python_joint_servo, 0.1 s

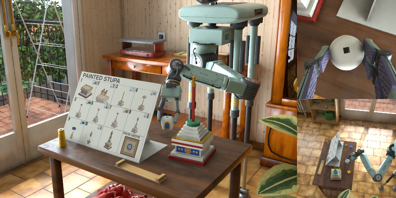R joints -68 77 77 126 131 95 -68, 759 108 70, 60 23 -77, 35 -94 0, 56. Torso joints 580. Base. Camera 1982 911 606, -77 -57 -29, -59 81 -2
arm.servo_j([-1.192, 1.353, 1.337, 2.196, 2.293, 1.664, -1.182])
arm.gripper.move(0.056)
torso.move(0.580)
base.move(0.000, 0.000, 0.000)

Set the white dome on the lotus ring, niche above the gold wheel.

arm.servo_j([-1.210, 1.407, 1.233, 2.147, 2.183, 1.656, -1.081])
arm.gripper.move(0.046)
